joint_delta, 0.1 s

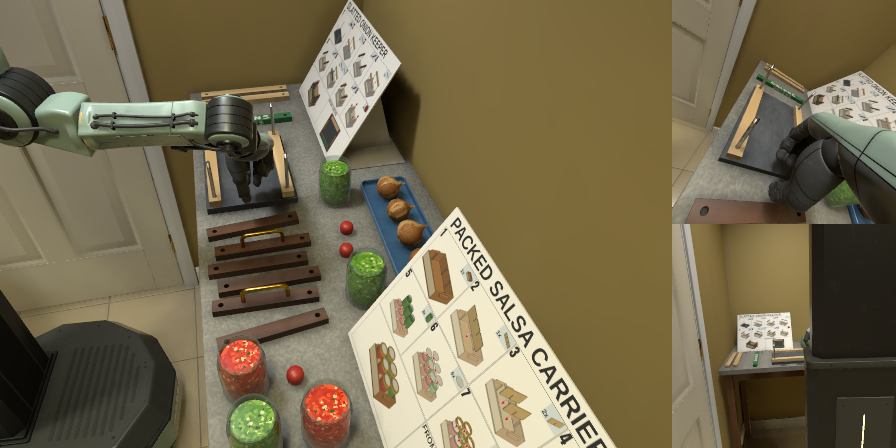R joints 12 20 75 38 -94 -87, 595 20 79, 0 1 -100, 21 98 1, 35, tips 19 29 149, 31 83 150, 8 83 150, -13 48 80. Torso joints 828. Base. Camera 651 -786 711, 12 72 -68, 99 -14 2

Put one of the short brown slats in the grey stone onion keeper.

R520552413487432355499t500500500i500500500m500501500r500500499 B500500500
